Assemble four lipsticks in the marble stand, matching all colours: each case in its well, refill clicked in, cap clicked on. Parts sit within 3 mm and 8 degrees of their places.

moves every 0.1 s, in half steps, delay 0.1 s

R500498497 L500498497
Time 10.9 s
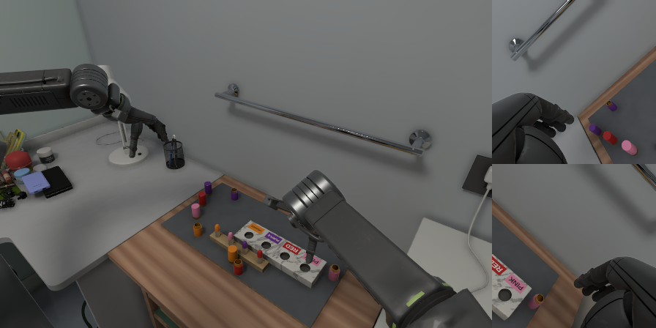C533 R535614356500600500562500579081t513490603i518589604m503590605r489590602l476588586e541568264 L436593417500600500438500421081t513510603i518411604m503411605r489410602l476412586e349553376

hold
Li501500500r500509501l500502501
Lm501500500r500536496l502520506
Li502500500m502500500r502554473l505545497
R498500499 Lr502544457l506551473
Lr502520462l503532461
Ll501510471
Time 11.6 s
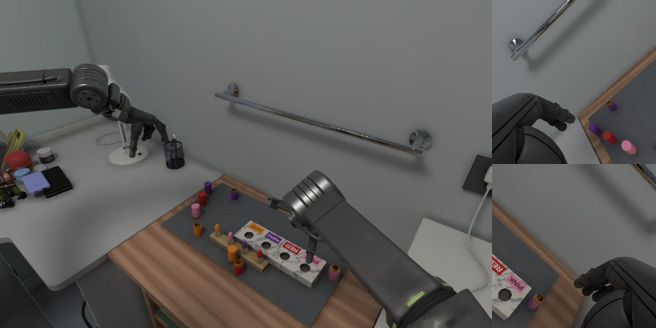C533 R535614356500600500562500579081t513490603i518589604m503590605r489590602l476588586e541568264 L436593417500600500438500421081t513510603i520411604m505411605r491464578l481458582e349553376

Ll500500486
Lr500499496
R500494497 L498494499
R500482497e499484502 L498484499e502484501
R500466497e500468503 L498466499e502466501
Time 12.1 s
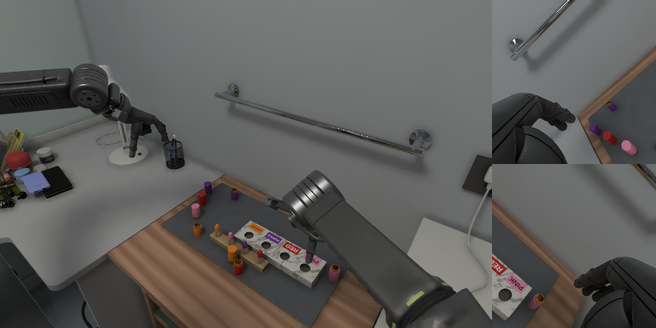C533 R535614356500600500562500579081t513490603i518589604m503590605r489590602l476588586e541568264 L436593418500600500438500421081t513511603i520411604m505411605r491466556l482468551e349553376

R500448497e500452503 L498450496e502450501
R500436497e499444502 L498436496e503442500
R498434499e499442502 L500434497e503442500
R498438499e499444502 L500438497e504442501
R498442499e500444503 L500442497e504444501
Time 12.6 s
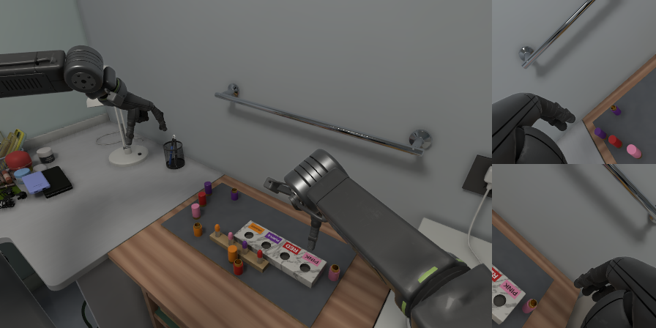C533 R535604356500600500562500579081t513490603i518589604m503590605r489590602l476588586e541559264 L436583417500600500438500421081t513511603i520411604m505411605r491466556l482468551e349544376

R500444497e500446503 L500442497e503444500
R500446497e500448503 L498446499e502446501
R500446497e500446503 L498446499e502446501
R500446497e500446503 L500446497e502446501
R498454499e500448503 L500454497e502448501
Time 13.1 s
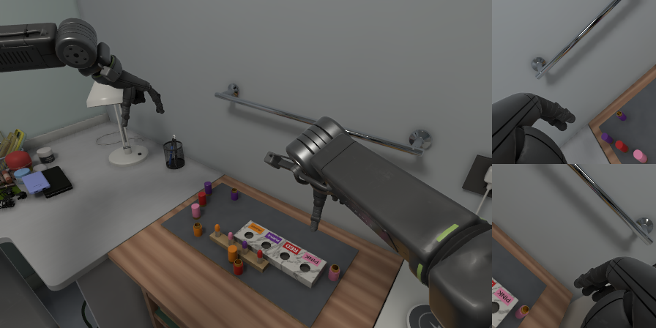C533 R535593356500600500562500579081t513490603i518589604m503590605r489590602l476588586e541547264 L436571418500600500438500421081t513511603i520411604m505411605r491466556l482468551e349532376

R498468499e502460504 L500468497e500458503
hold
hold
hold
hold
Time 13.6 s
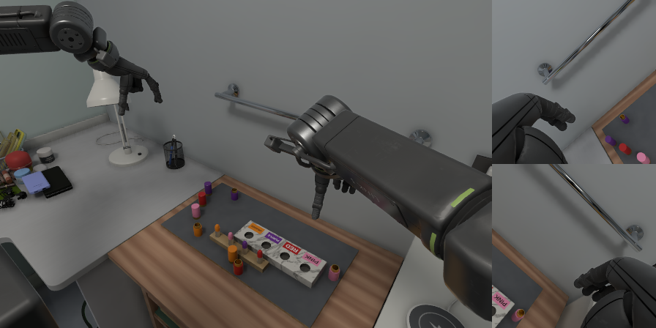C533 R535587356500600500562500579081t513490603i518589604m503590605r489590602l476588586e541540264 L436565418500600500438500421081t513511603i520411604m505411605r491466556l482468551e349525376

hold
B504499497
B513497488
B526495476
R509504502 B535493467
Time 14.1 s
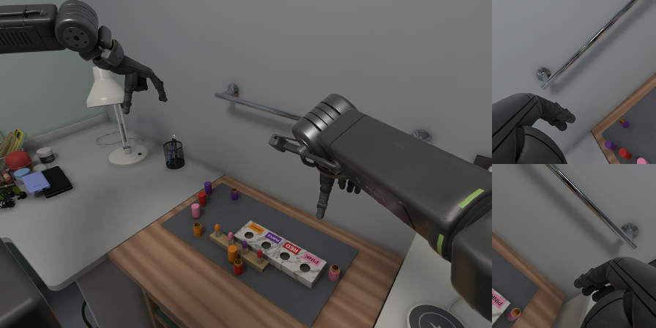C533 R538586355500600500564500577081t513490603i518589604m503590605r489590602l476588586e543540264 L441565419501600500436500423081t513511603i520411604m505411605r491466556l482468551e352525379

B538492465
B534493469
B524495478
B510498490
hold
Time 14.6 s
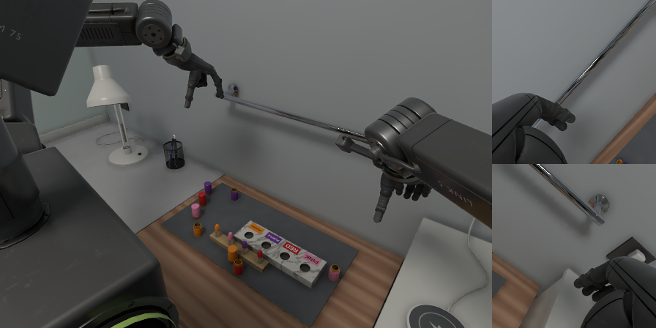C533 R562588354499600500572501570081t513490603i518589604m503590605r489590602l476588586e555540260 L473566427499600500429499430081t513511603i520411604m505411605r491466556l482468551e379525397

hold
hold
hold
hold
hold
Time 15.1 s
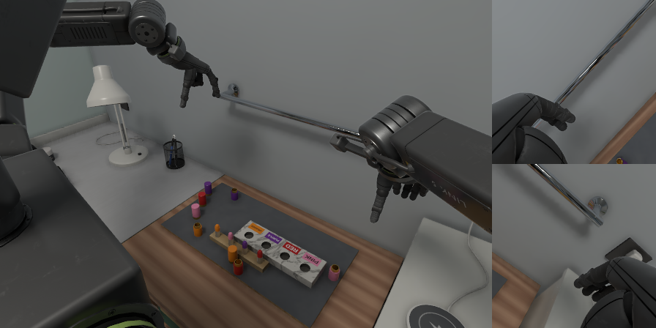C533 R560587353500600500571500570081t513490603i518589604m503590605r489590602l476588586e555540261 L470565427500600500429500430081t513511603i520411604m505411605r491466556l482468551e379525397

hold
hold
hold
hold
hold
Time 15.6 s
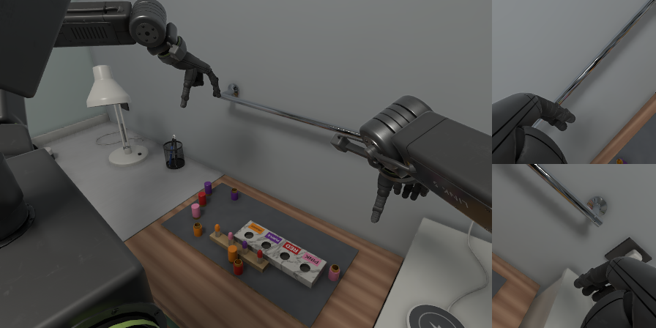C533 R560587353500600500571500570081t513490603i518589604m503590605r489590602l476588586e555540261 L470565426500600500429500430081t513511603i520411604m505411605r491466556l482468551e379525397

hold
hold
L492500501500498500500
L480508512503494500500
L461518530504490501500e478512496
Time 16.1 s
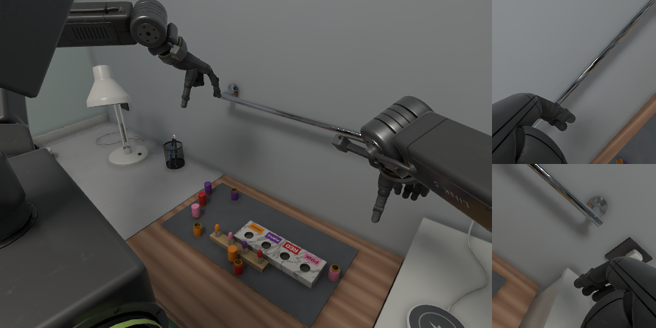C533 R560587353500600500571500570081t513490603i518589604m503590605r489590602l476588586e555540261 L470565427500600500429500430081t513511603i520411604m505411605r491466556l482468551e379525397

L440532547506484502500e465520493
L420546557506480502500e452530490
L404564562508476503500e443544491
L396584558508476503500e438558492
L398604550505476504500e439572493
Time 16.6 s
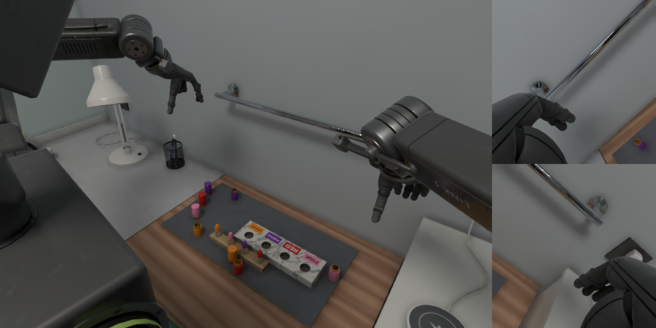C533 R560587353500600500571500570081t513490603i518589604m503590605r489590602l476588586e555540261 L456574438499600504439502421081t513511603i520411604m505411605r491466556l482468551e370531396

L410622534502482504500e445582495
L429636516500488503500e453594499
L458646495498496503500e465600506
L489648471496506502500e480606512
L520646452494514501500e498610522
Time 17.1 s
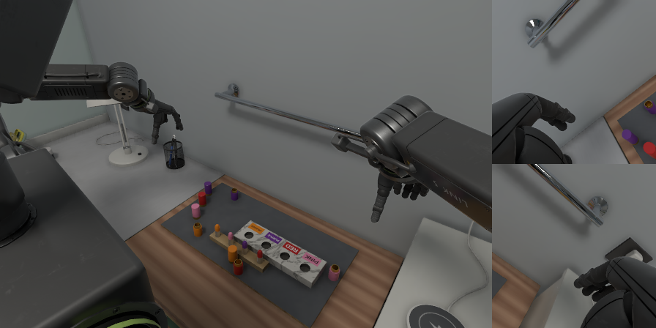C533 R560587353500600500571500570081t513490603i518589604m503590605r489590602l476588586e555540261 L440604443497600503446501416081t513511603i520411604m505411605r491466556l482468551e358552395

L545636436496524499500e515606527
L565622424495530496500e525602530
L571606419495534496500e532588527
L570586420497532498500e534574524
L563564425500530497500e538556522
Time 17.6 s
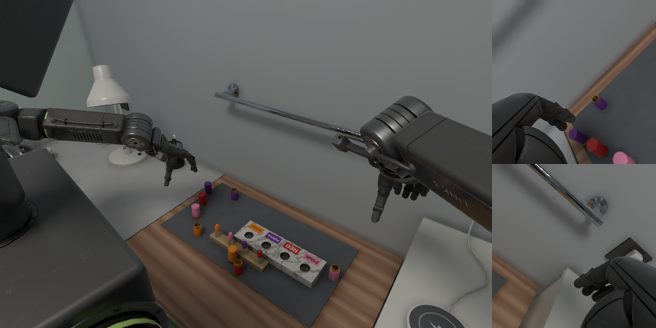C533 R560587353500600500571500570081t513490603i518589604m503590605r489590602l476588586e555540261 L451627430499600500433499426081t513511603i520411604m505411605r491466556l482468551e361569399

L551546438500524497500e532542517
L533530457500518497500e521524512
L518514476
hold
L502500494
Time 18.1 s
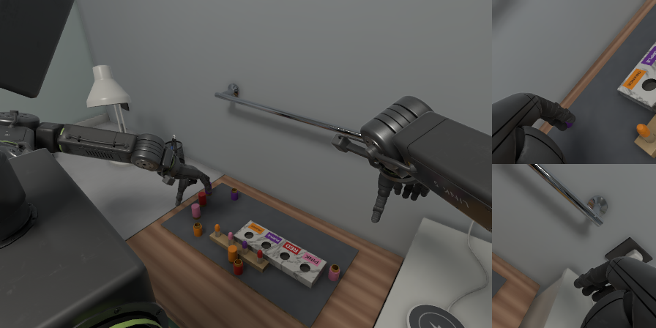C533 R560587353500600500571500570081t513490603i518589604m503590605r489590602l476588586e555540261 L459635421500600500423500437081t513511603i520411604m505411605r491466556l482468551e366577402

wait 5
L497498498
hold
hold
hold
L500494497t500498500i500504501m500502500
L500498497t500493501i500510501m500507500
L501528496t500488501i500514501m500512500
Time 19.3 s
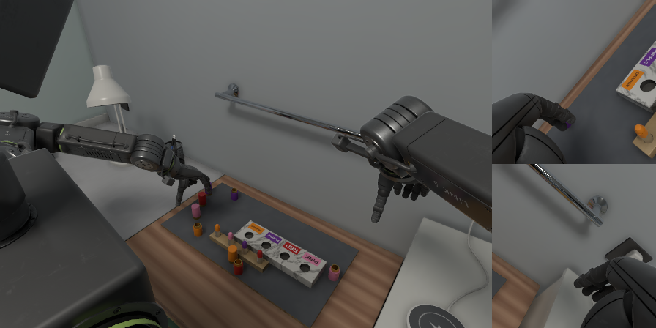C533 R560587353500600500571500570081t513490603i518589604m503590605r489590602l476588586e555540261 L459635420500600500423500437081t513509604i520414605m505412605r491466556l482468551e366577402

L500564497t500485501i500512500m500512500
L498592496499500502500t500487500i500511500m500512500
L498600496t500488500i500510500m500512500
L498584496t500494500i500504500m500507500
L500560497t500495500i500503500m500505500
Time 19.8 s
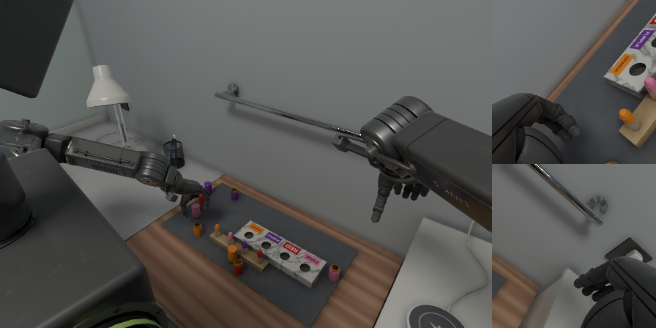C533 R560587353500600500571500570081t513490603i518589604m503590605r489590602l476588586e555540261 L459650420500600499423499437045t513490605i520433606m505431605r491466556l482468551e369582403

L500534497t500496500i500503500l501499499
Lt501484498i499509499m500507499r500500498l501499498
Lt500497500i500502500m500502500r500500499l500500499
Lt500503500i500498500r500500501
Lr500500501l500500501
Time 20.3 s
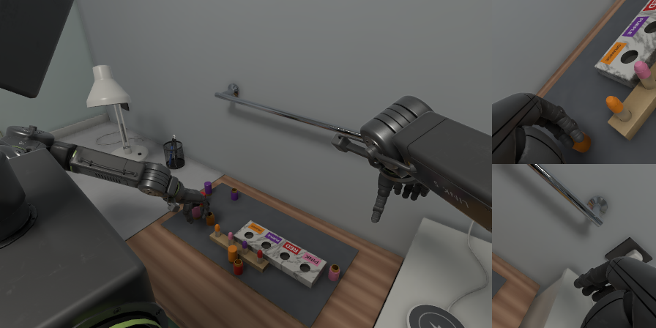C533 R560587353500600500571500570081t513490603i518589604m503590605r489590602l476588586e555540261 L459656420500600500423499437030t513480604i519438605m505436605r492466555l482467549e370586403

Lm500499500
L502496504
L511494516
L524490534
L540488556
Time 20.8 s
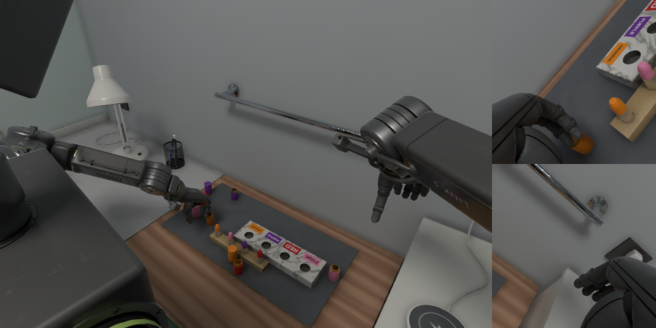C533 R560587353500600500571500570081t513490603i518589604m503590605r489590602l476588586e555540261 L460655421499600500423499437038t513486604i520435605m505435605r492466556l482467550e370586403

L546492561
L538502552
L523508533501500498500
L511506516
hold
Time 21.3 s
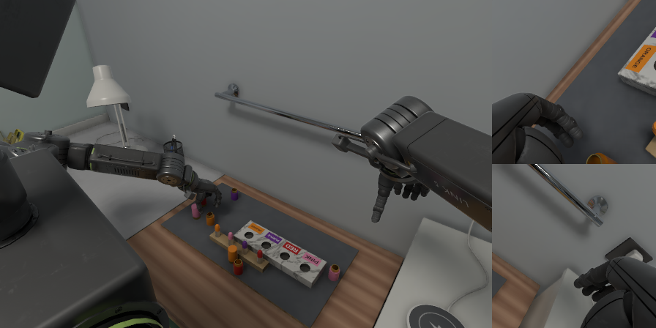C533 R560587353500600500571500570081t513490603i518589604m503590605r489590602l476588586e555540261 L468656432500600499423499437038t513486604i520435605m505435605r492466556l482467550e377590405

hold
hold
hold
L500514497
L499530494
L498542496
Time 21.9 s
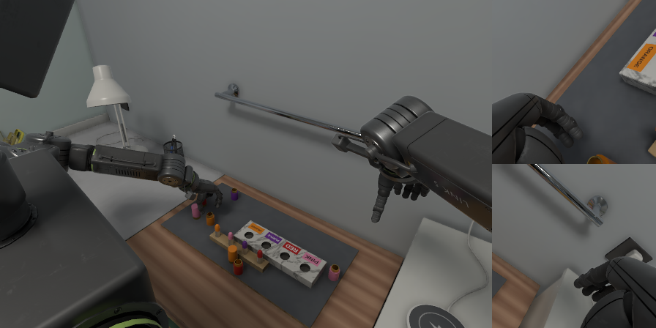C533 R560587353500600500571500570081t513490603i518589604m503590605r489590602l476588586e555540261 L468657432500600500423500437038t513486604i520435605m505435605r492466556l482467550e378591405

L500546497t500497500i500503500m500503500
L500538497t500495500i500505500m500505500
L500528497t500495500i500505500m500505500
Lt500496500i500505500m500505500
L498506499t500496500i500505500m500505500
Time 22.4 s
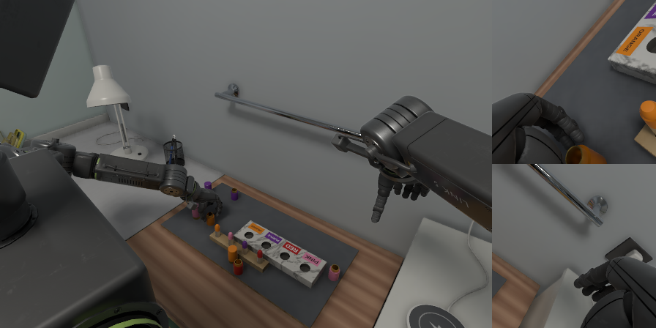C533 R560587353500600500571500570081t513490603i518589604m503590605r489590602l476588586e555540261 L468665432500600500423500437029t513481604i520440605m505440605r492466556l482467550e380595404

Lt500496500i500505500m500505500
Lt500496500i500505500m500505500
Lt500501500i500506500m500501500
Lt500497499i500502499m500501499
Lt500490497i500503498m500504498r500500498l500500499
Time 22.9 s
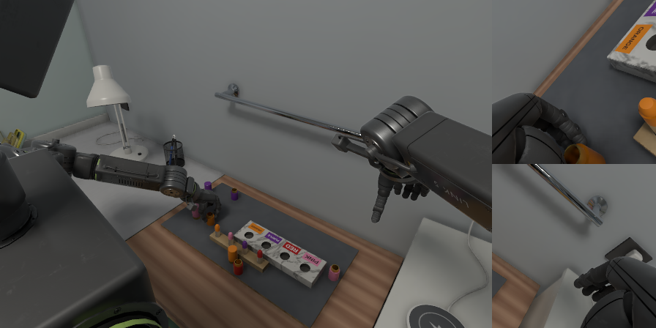C533 R560587353500600500571500570081t513490603i518589604m503590605r489590602l476588586e555540261 L468665432500600500423500437022t513480605i520446606m505445605r492466556l482467550e380596404

Lt501484496i499504498m500506498l501500498
L502490497t501489498i499504499m500504499r500500497
L506478492m500505498l501500498
L526466480i499505499r500500498l500500498e514494508
L555460462r500500498l500500498
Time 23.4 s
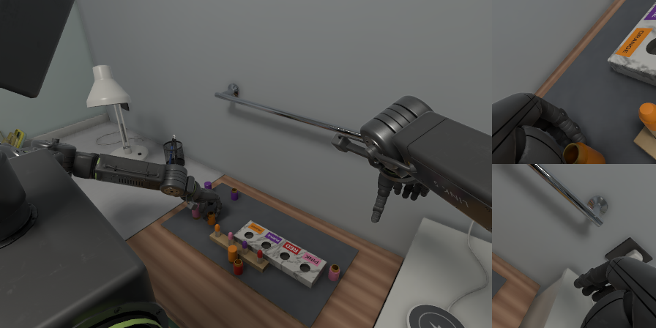C533 R560587353500600500571500570081t513490603i518589604m503590605r489590602l476588586e555540261 L469664431500600500423500437020t513478604i520445605m505445605r492466553l483467548e380595404

L584460444
L603462433t501489497i499505498r500500498l500500498
L609468428r500500498
L609472428t501488497i500506498m500506498r500500498l500499498
L596482435r500499498
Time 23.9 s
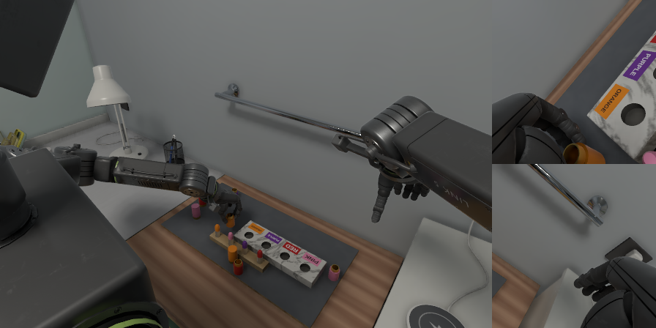C533 R560587353500600500571500570081t513490603i518589604m503590605r489590602l476588586e555540261 L487657420500600500423500437020t513478604i519445605m505445605r492467550l482467545e391600406

L571496451t501487497
L545504469m499507498l500499499
L521506483t501487496r500499499
Li498507498
hold
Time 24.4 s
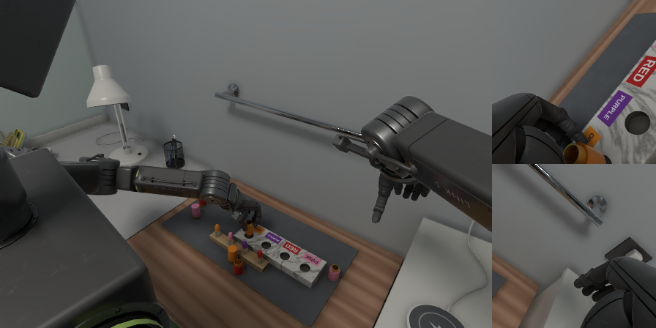C533 R560587353500600500571500570081t513490603i518589604m503590605r489590602l476588586e555540261 L499656412500600500423500437019t513477604i521446605m505445605r492465548l482465543e405606404

hold
hold
L498500499502500501500r500499499
L497504498505500504500
L497510498506500505500e510500500
L497512498e510500500
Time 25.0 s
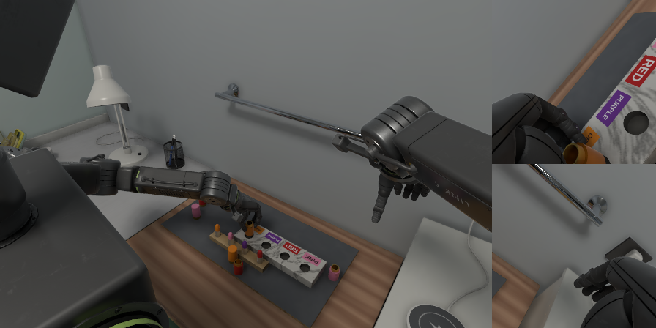C533 R560587353500600500571500570081t513490603i518589604m503590605r489590602l476588586e555540261 L499657412499600501423500437019t513477604i520446605m505445605r492464547l482465543e405607404

L497514498
L498512499
L498514499
L498514499
L498514499
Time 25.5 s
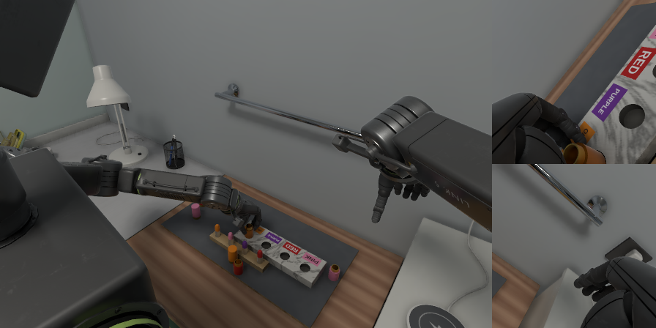C533 R560587353500600500571500570081t513490603i518589604m503590605r489590602l476588586e555540261 L499660412498600503423500437019t513477604i520446605m505445605r492464547l482465543e406607404

L500512497
L500510497
hold
Lt500487496m500507497
hold
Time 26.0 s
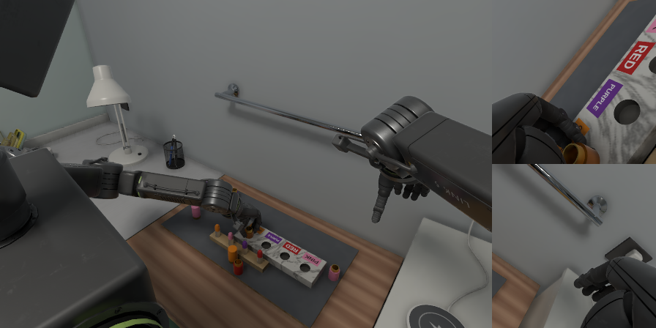C533 R560587353500600500571500570081t513490603i518589604m503590605r489590602l476588586e555540261 L499662412498600503423500437019t513477604i520446605m505445605r492464547l482465543e406608403

hold
L498498499t500493499i500503500m500503499
L498496499t501500500i500499500m500500501
Lt500501500m500499500
Lt500501500i500498500m500498500
Lt500502500i500498500m500498500
Lt500502500i500497500m500497500
Lt500507500i500493500m500492500r500500502l500500501
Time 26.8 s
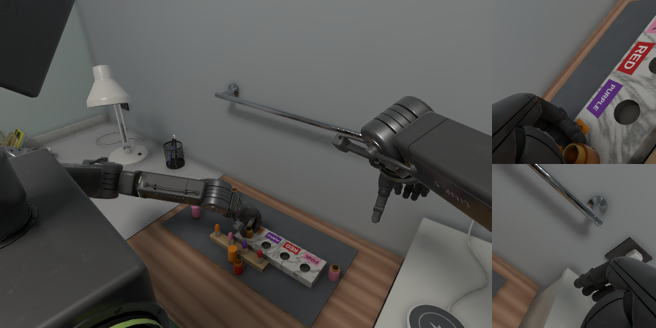C533 R560587353500600500571500570081t513490603i518589604m503590605r489590602l476588586e555540261 L499662412498600503423500437024t513480604i520443605m505443605r492464547l482465543e406608403

Li500493500r500501503l501502505
Lm501495500r500502506l500501503
L498498499t499502500r500501503
L498490499i500499500l500500501
L498474499r500500502
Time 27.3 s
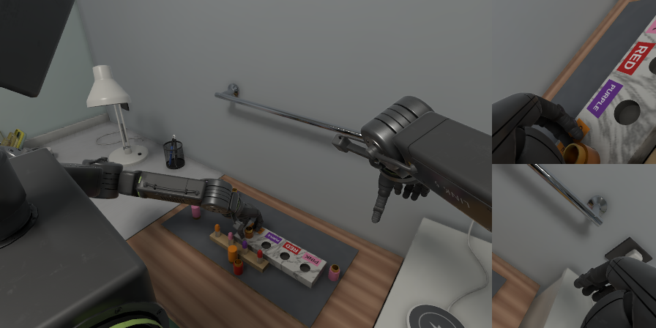C533 R560587353500600500571500570081t513490603i518589604m503590605r489590602l476588586e555540261 L499662412498600503423500437038t513486604i520436605m505435605r492466552l482466546e406608403

L498458493500506500500
L494448485500516500500l500500501
L489452471500526500500r500500502l500500501
L488464463498536499500l500500501
L488478457498544499500l501501502
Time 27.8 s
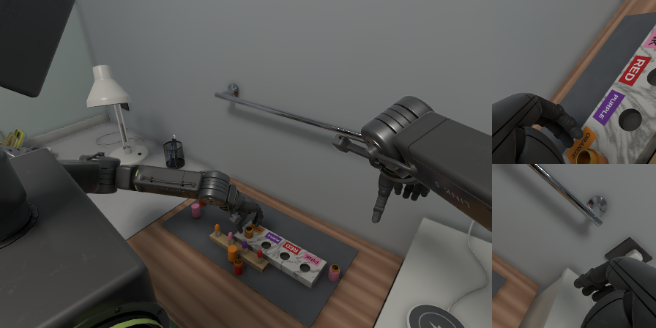C533 R560587353500600500571500570081t513490603i518589604m503590605r489590602l476588586e555540261 L498654410498600503418500442039t512487604i520435605m505435605r492466554l482467548e404605405

L487488455497548500500
L486494453497548500500l500500501
L485498451497548500500
L486502453498548499500e485480509
L487502452498548499500
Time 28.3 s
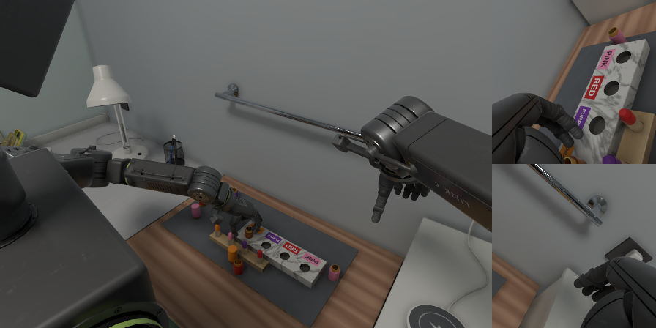C533 R560587353500600500571500570081t513490603i518589604m503590605r489590602l476588586e555540261 L496652400499600502404499472039t512487604i520435605m506435605r492466555l482467550e400601407

L486504453498548499500
L484506452497548500500
L486506453496548499500
L487510455496548499500
L490514461498540499500
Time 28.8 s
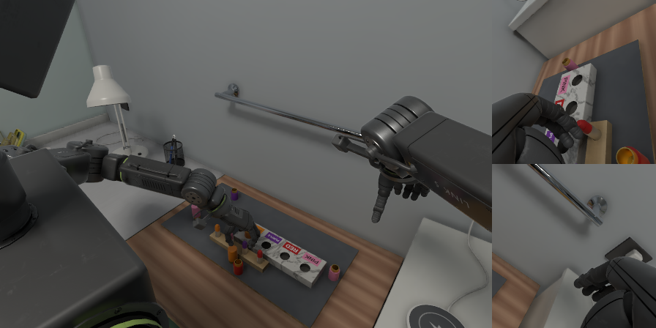C533 R560587353500600500571500570081t513490603i518589604m503590605r489590602l476588586e555540261 L493653391500600501400500506039t512487604i520435605m506435605r492466555l482467550e398598408

L492516468498530499500
L494514478500518500500
hold
hold
hold
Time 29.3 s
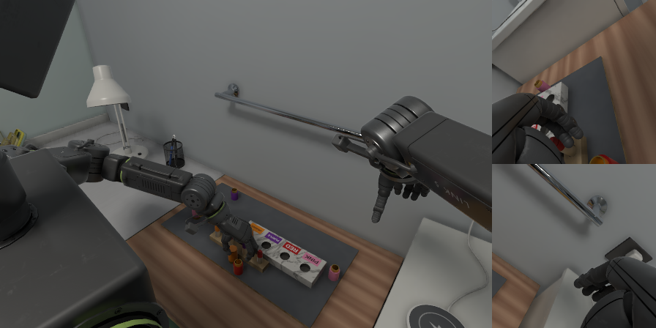C533 R560587353500600500571500570081t513490603i518589604m503590605r489590602l476588586e555540261 L492656385500600501404500526039t512487604i520435605m506435605r492466555l482467550e398598408

hold
L497516498
L496532499
L496544499497500500500
L497546498t500497500i500502500m500503500
L498538499t500495500i500504500m500505500
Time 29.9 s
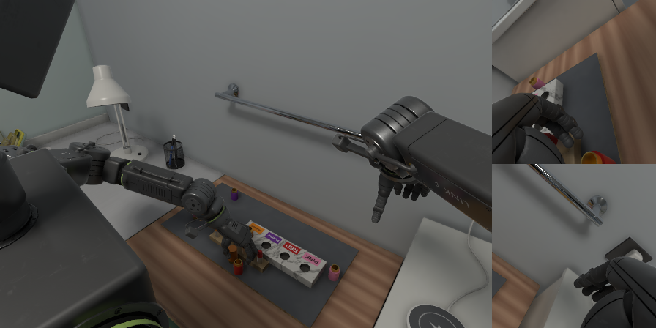C533 R560587353500600500571500570081t513490603i518589604m503590605r489590602l476588586e555540261 L491660385500600500404500527039t512487604i520435605m506435605r492466555l482467550e398600407

L498526499t500495500i500504500m500505500
L498514499t500496500i500504500m500505500
Lt500496500i500504500m500505500
Lt500496500i500504500m500505500
L498500499t500496500i500504500m500505500
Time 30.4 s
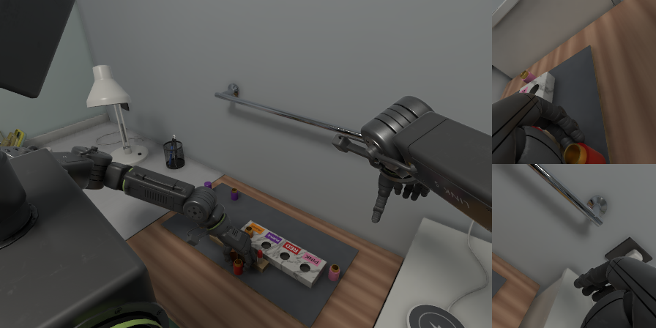C533 R560587353500600500571500570081t513490603i518589604m503590605r489590602l476588586e555540261 L491665385500600499404500527027t513481604i520441605m505443605r492466555l482467550e399602406

Lt500496500i500504500
Lt500501500i500504500m500500499
Lt500498500i500499500m500502499
Lt501492498i500502499m500505498
L498490499t501487497i499504499m500507498r500500497l501500498
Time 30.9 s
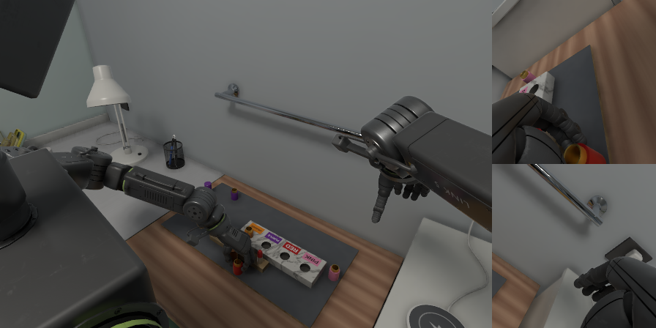C533 R560587353500600500571500570081t513490603i518589604m503590605r489590602l476588586e555540261 L491666385500600499404500527023t513480605i520445605m506445605r492466555l482467550e399602406

L498476499i499505499
L503448500
L510416500r500500498l500500498
L529400505t500488497r500500498
L557400511r499500498l500500498
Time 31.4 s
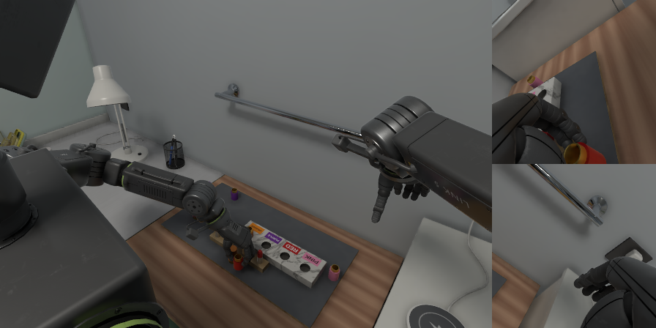C533 R560587353500600500571500570081t513490603i518589604m503590605r489590602l476588586e555540261 L492659385500600499404500526020t513478604i520445605m506446605r492466552l482467547e398600408

L583432517i499505499m499507498r499500498l500499498e581482513
L607476522r500500498
L616516524503502500500t501487496i499506498r500499498l500499498
L616542524t501485496m500508497r500499498
L598550521i500507498
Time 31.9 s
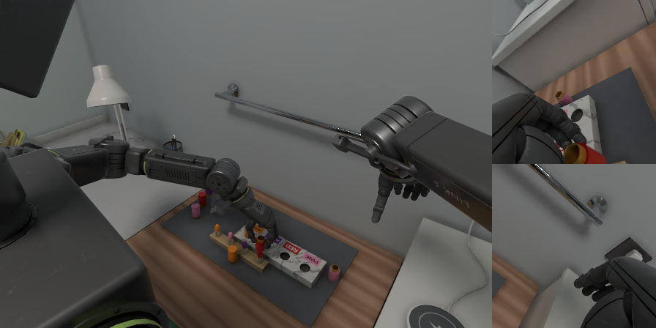C533 R560587353500600500572500570081t513490603i518589604m503590605r489590602l476588586e555540261 L509648389500600499404500527020t513478604i519445605m505446606r492466549l482466544e414597409

L570548514r500499499l500499499
L542536508
hold
hold
hold
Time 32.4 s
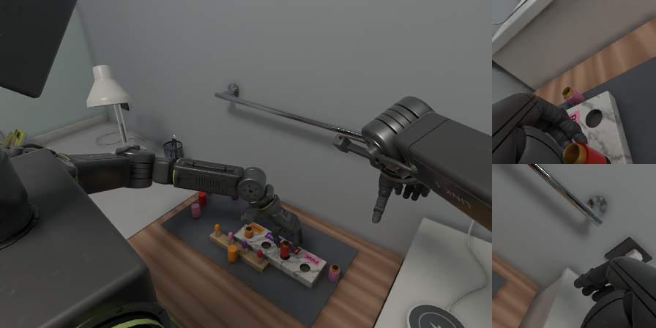C533 R560587353500600500571500570081t513490603i518589604m503590605r489590602l476588586e555540261 L523656392500600500404500528019t513478604i521446605m505446606r492464547l482465543e428601405

hold
hold
L498500499
L496504499501500496500
L496508499502500494500
L494510501
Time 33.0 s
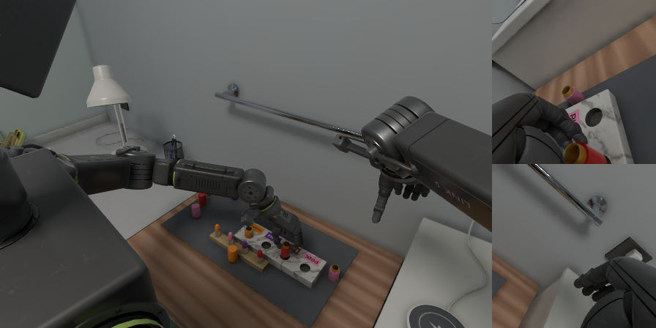C533 R560587353500600500571500570081t513490603i518589604m503590605r489590602l476588586e555540261 L524657392501600501404501527019t513478604i521446605m505446606r492464547l482465543e428601405

L496512499
L497512500
L498512499
L498512499
L497514498
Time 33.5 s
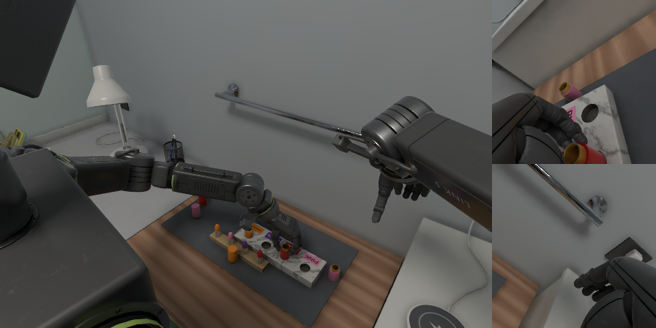C533 R560587353500600500571500570081t513490603i518589604m503590605r489590602l476588586e555540261 L523660392503600501404502527019t513478604i521446605m505446606r492464547l482465543e427603404

L497514498
L498512499
hold
hold
hold
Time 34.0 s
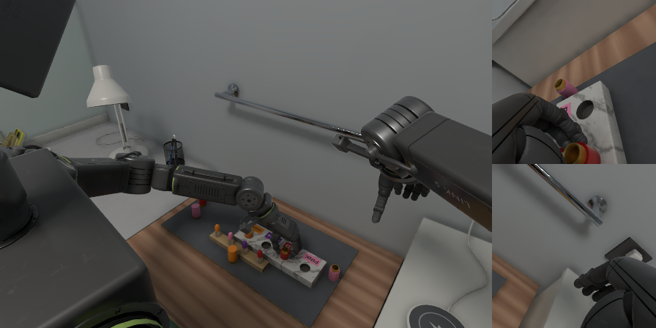C533 R560587353500600500571500570081t513490603i518589604m503590605r489590602l476588586e555540261 L523662392503600501404502527019t513478604i521446605m505446606r492464547l482465543e427604403

Lt500489497i499505498m500506497
L498496499t500496499i499502499m500502499
Lt500501500i500499500m500499500
Lt500501500i500499500m500499500
Lt500501500i500498500m500498500
Lt500502500i500497500m500498500
Lt500505500i500494500m500493500r500500501l500501501
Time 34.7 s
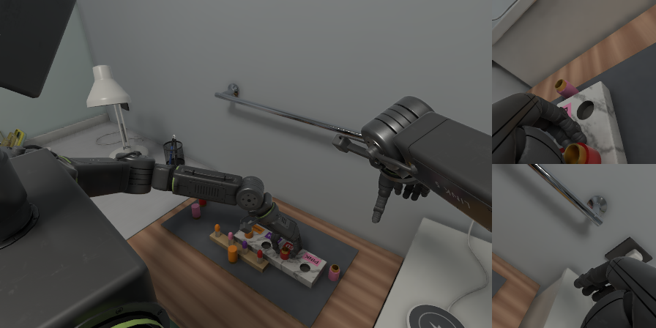C533 R560587353500600500571500570081t513490603i518589604m503590605r489590602l476588586e555540261 L523662392502600501404502527023t513480604i521444605m506444606r492464547l482465543e427604403

Lt500507500i500492500m500491500r500501504l500500502
Lt500505500r500501503l500502504
Lr500501506l500501502
Lr500501504l501501504
L497492500r500501504
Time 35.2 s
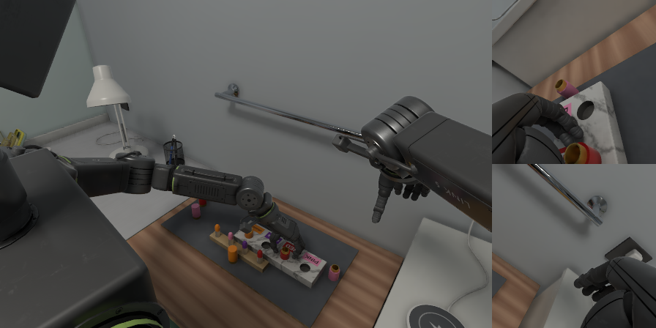C533 R560587353500600500571500570081t513490603i518589604m503590605r489590602l476588586e555540261 L523662392503600501404502527039t513486604i521435605m506435606r492466551l481466546e427604403

L497480500i499500500r500500502l501501503
L502460497l500500501
L511438493l500500501
L535438484
L565456472
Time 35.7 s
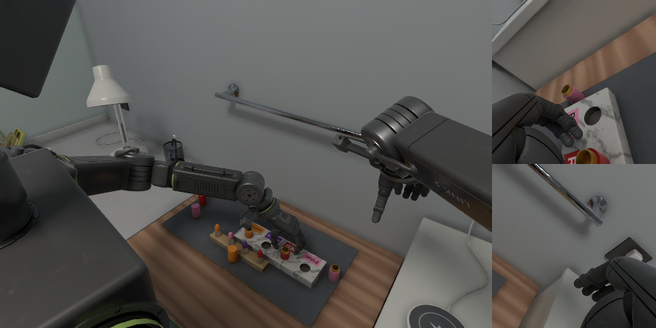C533 R560587353500600500571500570081t513490603i518589604m503590605r489590602l476588586e555540261 L524655392503600501404502527039t513487604i520435605m506435606r492466556l482467550e429601405

L594480461499498502500e597488467
L607496457499498502500
L608508455499500502500
L606514456499500502500
L588518462
